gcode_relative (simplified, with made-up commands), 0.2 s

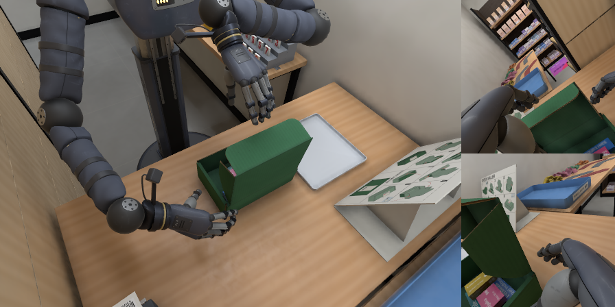R 574 -143 99, -33 75 -58, 92 40 0, 95, tips 15 -8 124, 22 102 126, 4 102 125, -13 103 121, -28 102 104. L 485 -12 291, 27 0 -96, -96 2 -27, 93, tips 15 7 124, 21 -101 126, 4 -101 125, -13 -102 122, -28 -100 104. Base. Camera 856 -309 734, -50 36 -79, 54 84 4

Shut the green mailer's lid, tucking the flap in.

T1 G91 G1 X0.2 Y23.6 Z-0.4 A1.1 B0.4 C-0.4 S95.6
T2 G91 G1 X38.5 Y-7.6 Z1.7 A0.0 B1.0 C0.1 S93.3
